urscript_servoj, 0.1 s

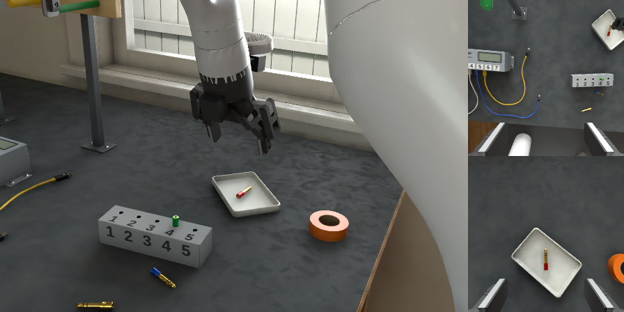R joints 26 37 -17 84 34 50 111, 584 -40 117, 35 -6 -93, -17 -98 0, 85. L joints -34 25 -83 81 25 95 134, 412 205 330, 0 0 -100, 0 -100 0, 85. Camera -90 -291 423, 85 32 -42, 37 -93 4
servoj([0.4625, 0.6518, -0.2922, 1.4693, 0.5940, 0.8770, 1.9422]) # right
rq_move(0) # right
servoj([-0.5875, 0.4405, -1.4451, 1.4157, 0.4387, 1.6559, 2.3362]) # left
rq_move(0) # left

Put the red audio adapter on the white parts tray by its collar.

halt
